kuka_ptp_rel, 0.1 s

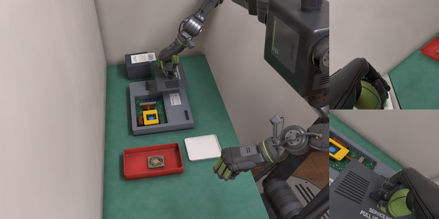R joints 82 84 -99 129 43 -61 72, 414 -346 906, 1 0 -100, 98 -21 1, 7, tips 13 35 125, 24 56 126, 7 57 126, -10 43 56, -22 42 51. L joints 35 97 -53 127 33 -18 58, 447 340 978, 40 -12 -91, -88 25 -42, 0, tips 22 -44 81, 17 -48 125, 6 -44 74, -10 -40 66, -22 -39 60. Torso joints 416. Base. Camera 727 1036 1769, -16 -79 -60, -96 25 -8

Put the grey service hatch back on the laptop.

R: PTP_REL {A1 1.71, A2 -4.47, A3 -1.46, A4 -2.36, A5 0.04, A6 -0.94, A7 1.92}
R: GRIP(0.0)
L: PTP_REL {A1 0.01, A2 -0.01, A3 -0.03, A4 0.00, A5 -0.06, A6 0.00, A7 0.04}
